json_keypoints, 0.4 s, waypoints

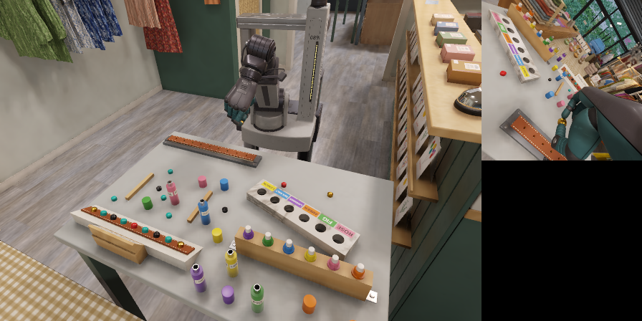R 530 35 139, -2 -21 -98, 100 -8 0, 0, tips 17 35 104, 19 61 104, 7 33 78, -8 30 70, -17 31 62. Base. Camera 1221 309 581, -73 -29 -62, -34 94 -5
{"arm": {"points": [531.8, 59.8, 256.0, 519.8, 35.9, 138.6, 539.7, 34.3, 138.6], "thumb": [16.7, 34.7, 103.5], "index": [18.5, 61.0, 103.9], "middle": [6.5, 33.4, 78.5], "ring": [-8.1, 29.7, 70.3], "little": [-17.2, 31.2, 62.3]}, "base": [0.0, 0.0, 0.000]}

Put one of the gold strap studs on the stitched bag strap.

{"arm": {"points": [531.1, 60.0, 189.0, 518.9, 36.1, 71.5, 539.2, 34.5, 71.5], "thumb": [17.7, 35.7, 102.5], "index": [18.4, 58.6, 102.8], "middle": [6.4, 33.1, 78.1], "ring": [-8.7, 29.5, 69.1], "little": [-16.7, 31.4, 63.2]}, "base": [0.0, 0.1, 0.000]}
